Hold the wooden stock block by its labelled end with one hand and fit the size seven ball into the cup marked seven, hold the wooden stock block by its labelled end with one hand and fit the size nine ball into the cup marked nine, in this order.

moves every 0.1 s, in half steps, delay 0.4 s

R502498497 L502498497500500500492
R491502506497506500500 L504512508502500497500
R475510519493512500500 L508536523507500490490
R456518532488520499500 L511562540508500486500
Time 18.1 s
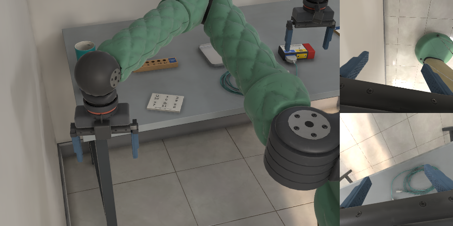C537 R603668557500600500400500491110e728629548 L463668433500600500600500509110e526622539

R440524544486528500500 L513580551509500484492
R434528549484532501500 L514588556509500487500
R434528546483532503500 L516590555509500487492
R434528546485532504500 L516588557508500489500
R432526548487532505500 L515586562508500489492
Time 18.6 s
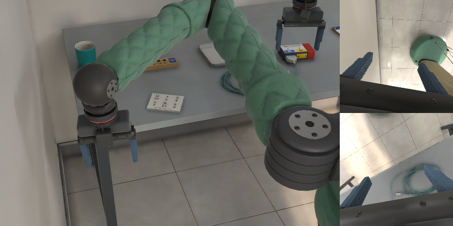C537 R594672564500600491400501506110e718633551 L465681441510599505599490509086e530628540

R434526546485530507500 L517574570507500490500
R432526548485530507500 L517560580506500492492
R431528550484532509500 L519546591505500493500
R429528550486532510500 L520530601503500495492
R431526550488532511500 L518514603502500497500
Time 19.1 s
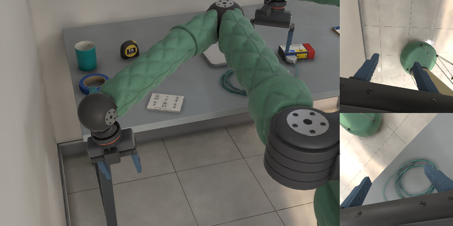C537 R575681577492597477406501535110e700641555 L469706459521597512597478508070e541638543

R431524550488532511500 L519506606504500498492
R429524550489532512500e426532497 L519502609e588484500
R427526552489532512500e426532495 L518500607502500501492e583486499
R429526553490532515500e425536492 L517498609500500503500
R429526553490532515500 L518500607499500504491
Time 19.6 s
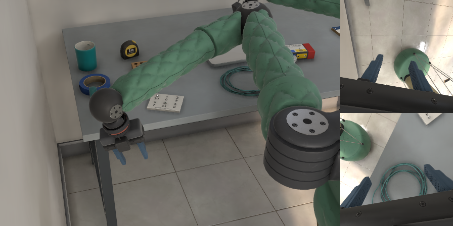C537 R555689592476592467421501561110e682650556 L474714487526596514596473507046e563638545

R429524553492532514500 L517500605498500506500
R429522553494532515500 L516500604497500508500
R449516538495524511500 L512500574497500508500e545494492
R481506513498512506500 L505498531e508462496
Le484444499
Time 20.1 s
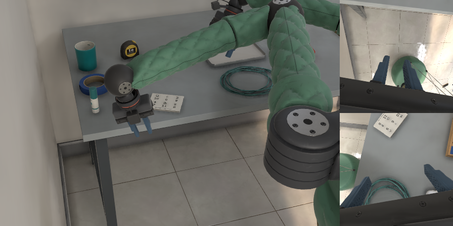C537 R534697607456584468443501582110e664657554 L478716518524596513597475507029e584636543

R502492497 Le475440497
Le476440496
Le477442494
Le476444493
Le472442491
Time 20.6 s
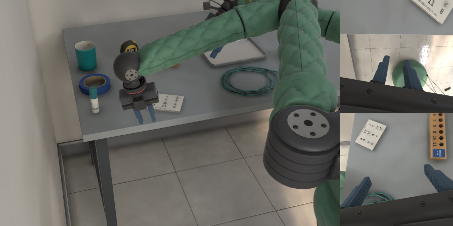C537 R528699613448580471452501588110e659659553 L480716528521597512597479508029e587623542

Le468442490
Le466444489
Le466446486
Le464450485
R494500505499504502500 L505496513499500502492e470450484
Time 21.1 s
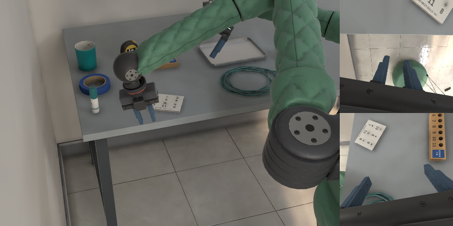C537 R528700613448580471452500588110e659660553 L480716528521597512597478508029e579605539

R466510528497516508500 L511496554497500505500e501478491
R439522545495526514500 L515500591494500508491e538520505
R431532554494532515500 L516502606494500513500e557546513
R436536553496532517500 L514504605492500514500e554554513
R440542548497532518500 L518504607492500514500e551560514
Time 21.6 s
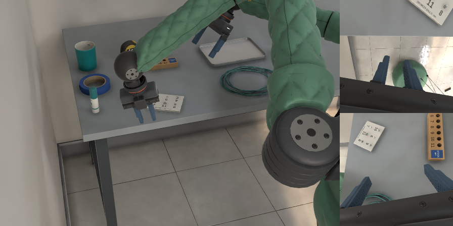C537 R524701615445579473457500590110e655660552 L480716533519598511598480508021e573589534

R452548537499532516500 L514508595492500514500e541562514
R474546521500528514500 L510514570493500517500
R493536507500520510500 L506518543494500515500
R502518501501512506500 L505508518
L502498501
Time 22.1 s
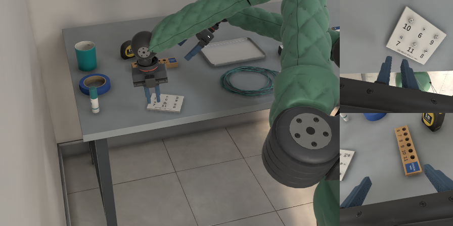C537 R506712630428568488484501599110e635667545 L484718562507600503599493509020e589600536

hold
R502494494
hold
hold
L504494498
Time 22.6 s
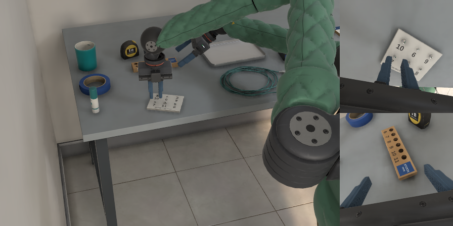C537 R505718631424565495494500600110e638672544 L485721568500600500600500509020e593606536

R505494496
hold
hold
L500498497500500500497
L497512498
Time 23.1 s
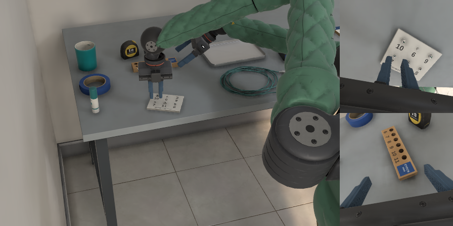C537 R505718631424565495494500600110e638672544 L485721568500600500600500509020e593605536

L497524498
L498526499
L498516499
L501504498
L502498497
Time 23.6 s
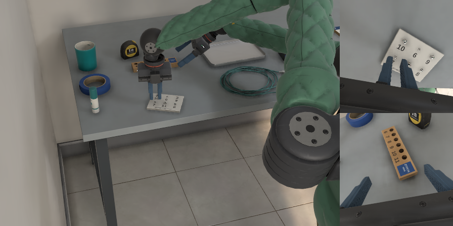C537 R505718631424565495494500600110e638672544 L484724568500600500600500509017e592607537

L502496497500500500497
hold
hold
L501496498500500500497
hold
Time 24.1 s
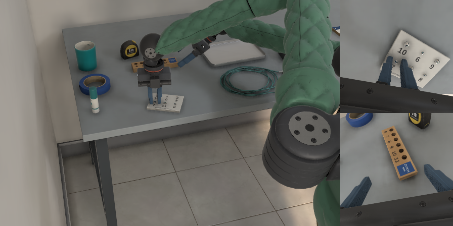C537 R505718631424565495494500600110e638672545 L484727568500600500600500509017e591609538

L501496498502500501497
hold
L502496497500500500497
hold
L501496498
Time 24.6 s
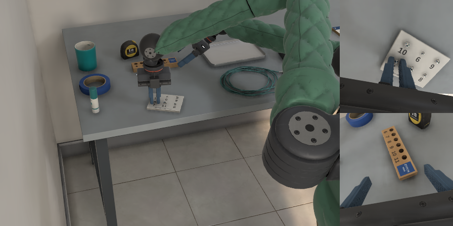C537 R505718631424565495494500600110e638672545 L484727568500600500600500509007e591609538

hold
hold
R493512495 L502476501500500500508
R485528497 L499456512e493494500
R485530494 L491456545e482502505
R493520493500500500480 L485470577e469524513
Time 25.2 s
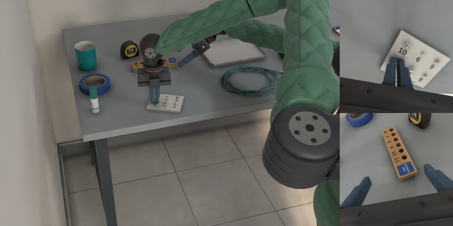C537 R505718631424565495494500600110e638672545 L484727568500600500600500509005e591609538

R500510493 L482484599e457542519
R505500493500500500460 L480492606e449548521
L478496604e439550521
R507492493502500501480 L480494603e435554520
R507490493 L478494604e429558519
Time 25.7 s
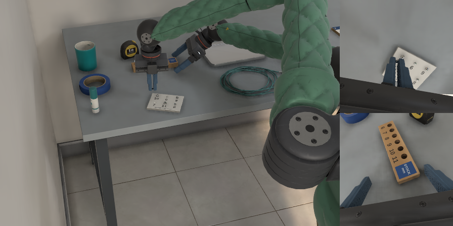C537 R501726631424564494493501600091e628674540 L480719584501600499600499509006e587609539

R507490490500500500489 L480496606e420562517
L480498606e409564515
L480496603e405568510
R507492493 L485502575e418566506
R507492493500500500492 L491506548e432558504
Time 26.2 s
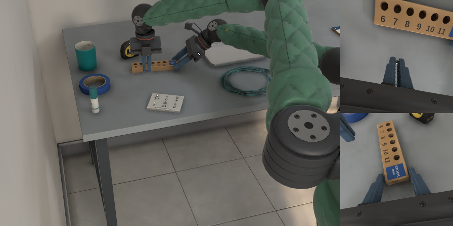C537 R501726631424564494493501600046e628674540 L474719613501600499600500509006e572619543

L498502523e451538500
Le468532500
hold
hold
L495504497
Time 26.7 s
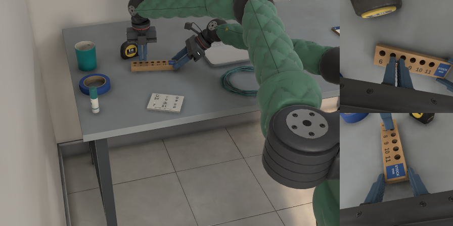C537 R501726632424564494493501600046e628673540 L470720632500600500600500509006e558628544

L489510495
L489510495
L495506497
L501502498
L503500500502500501510
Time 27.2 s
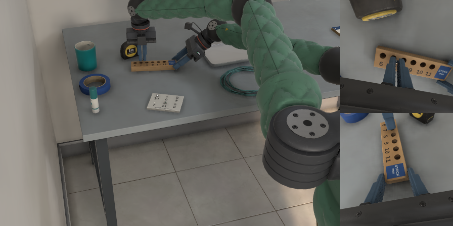C537 R501726632424564494493501600046e627673540 L469722631500600500600500509006e557630544

L502498497502500501507
hold
hold
hold
hold
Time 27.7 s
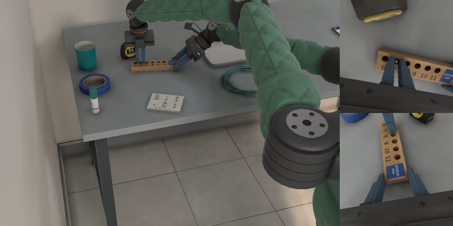C537 R501726632424564494493501600046e627673540 L468724631500600500600500509016e556631544

L501496498500500500496
hold
hold
hold
L509480487500500500505
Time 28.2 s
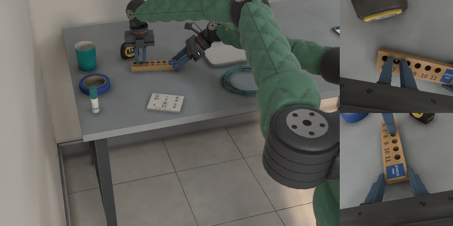C537 R501726632424564494493501600046e627673540 L468724631500600500600500509012e556631544

L516468477
L513472482e488492499
Le465492498
Le455498498
L513498482500500500503
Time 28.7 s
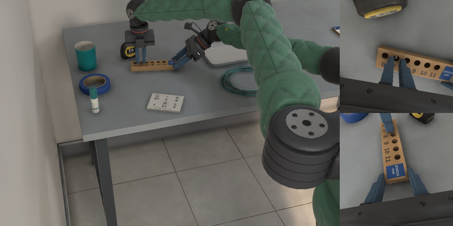C537 R501726632424564494493501600046e627673540 L469721629500600500600500509012e559628544

L535492446
L556492420
L561492409
L558496406
L556498410e556480490
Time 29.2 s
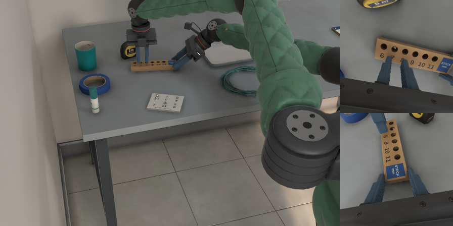C537 R500726632424564494493501600046e628673540 L473720623500600500600500509020e563618543

L555498411e545466485
L557498408e546468483
L556498410e547480484
L558498409e526458479
L553498417e497436476
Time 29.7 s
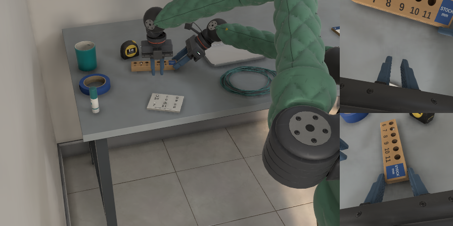C537 R501726632424564494493501600046e627673540 L488720598500600501600500509020e585604538

L539502437e478446482
L526506459e477474494
L513502482e485502504
Le490516510
hold
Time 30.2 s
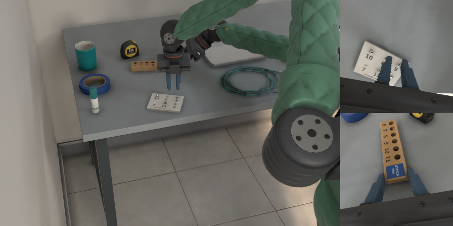C537 R501726632424564494493501600046e627673540 L502721576500600501600500509020e591586529

hold
L503510500500500500497
L503522500500500500496
L501522498
L501514498
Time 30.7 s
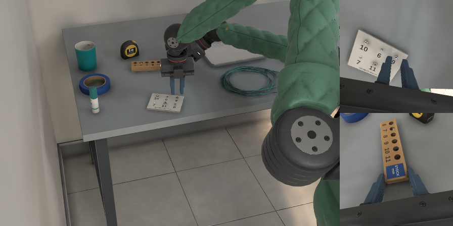C537 R501726632424564494493501600046e626673540 L503722575500600500600500509020e591584529

L503504500
hold
hold
L502496497500500500497
L502496497500500500496
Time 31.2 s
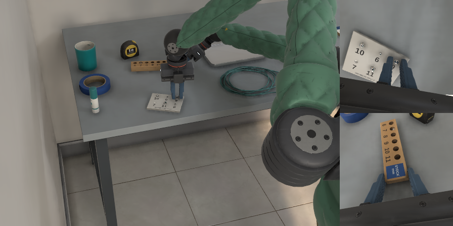C537 R501726632424564494493501600046e626673540 L503727575500600500600500509016e590587530

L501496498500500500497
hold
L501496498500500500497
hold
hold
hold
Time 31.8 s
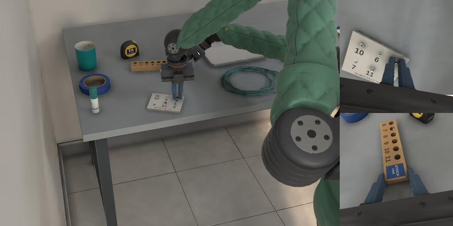C537 R501726632424564494493501600046e626673540 L503727575500600500600500509009e590587531

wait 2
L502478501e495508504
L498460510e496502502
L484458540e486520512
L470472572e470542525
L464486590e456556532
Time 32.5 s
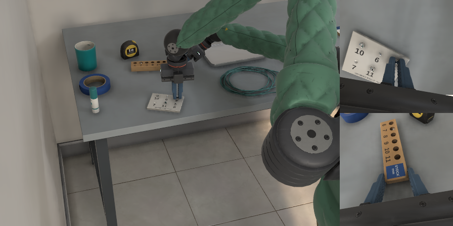C537 R501726632424564494493501600046e627673540 L503725575501600500600500509007e590586530

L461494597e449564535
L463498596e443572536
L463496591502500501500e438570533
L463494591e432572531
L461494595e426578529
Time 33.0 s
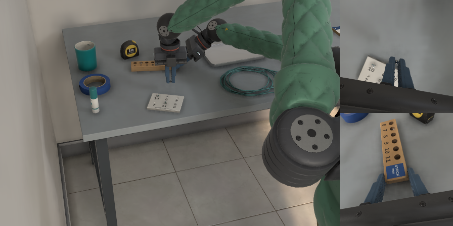C537 R501726632424564494493501600046e626673539 L495719595501600499600499509007e583592534

L462496593e432600531
L465498588e435610528
R509492491 L476504569e434596522
L483506542e448580515
L493502520e467560509
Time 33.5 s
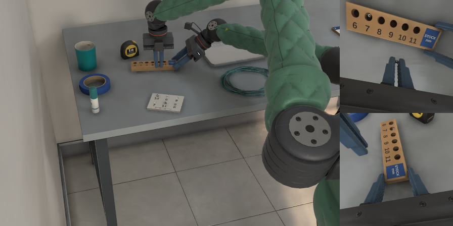C537 R501726632424564494493501600046e627673540 L484719621500600499600500509007e568608541

R509492491
hold
hold
L501504498
L501510498
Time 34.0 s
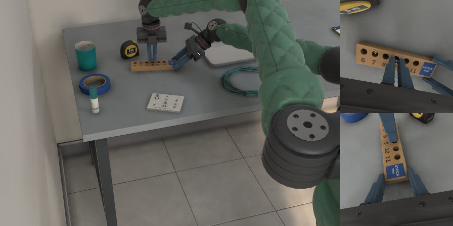C537 R501726632424564494493501600046e628674540 L480721632500600500600500509007e561620543

L503510500
L504504498
L502502497
L502498497500500500507
hold
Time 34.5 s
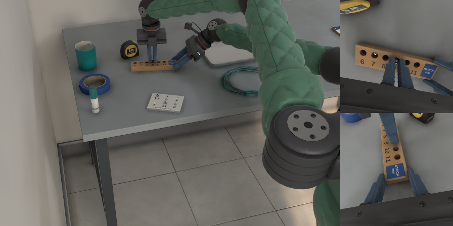C537 R501726632424564494493501600046e627673540 L480723633500600500600500509007e561621543

hold
hold
hold
hold
R509492491502500501520 L503490500500500500504
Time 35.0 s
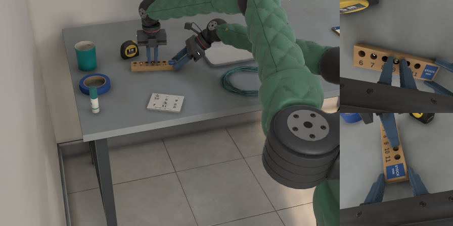C537 R501726632424564494493501600046e627673540 L480724632500600500600500509014e561621544

L503480500500500500508
L502468497
R507488493 L502460497502500501504
R513470495500502500500 L502448497
R525448496 L502440497500500500504
R538422497 L502438497
R543408501 L503442500
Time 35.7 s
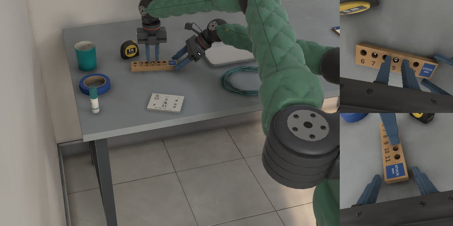C537 R501726632424564494493500600066e629674540 L480720632500600500600500509027e562618543

R539416500 L503450500e473502501
R530432499 L501460498
R517462497 L500476497
R507484497
hold
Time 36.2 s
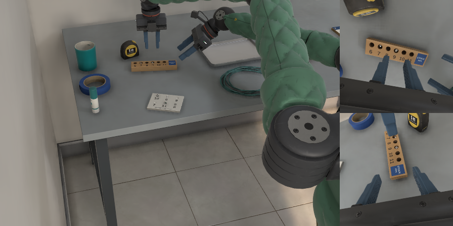C537 R509709632424564495494500600066e646668548 L480705632500600500600500509030e563611541

L504496498
hold
hold
R503494495 L502494497
R505492493 L502494497
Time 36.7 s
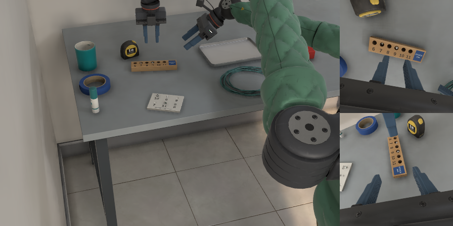C537 R511703632424564495494501600066e648666549 L479702633500600500600500509030e563609541

R505490493 L502494497
hold
hold
L502496497
hold
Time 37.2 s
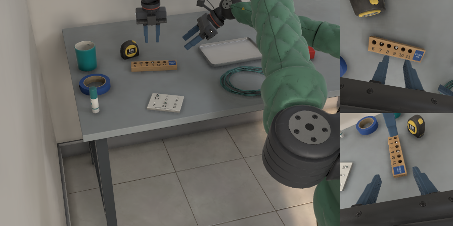C537 R512703632424564495494500600066e649666549 L480701632500600500600500509030e564609541

hold
hold
hold
hold
hold
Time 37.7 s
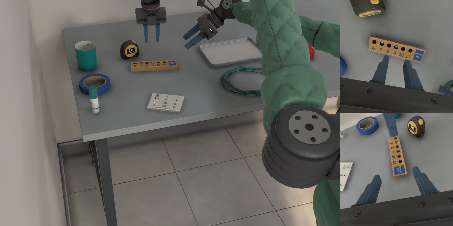C537 R512702632424564495494501600066e649666549 L480701632500600500600500509030e564609541

hold
hold
hold
hold
hold
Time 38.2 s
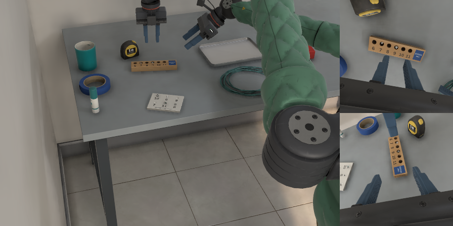C537 R512702632424564495494501600066e649666549 L480701632500600500600500509030e564609541

done
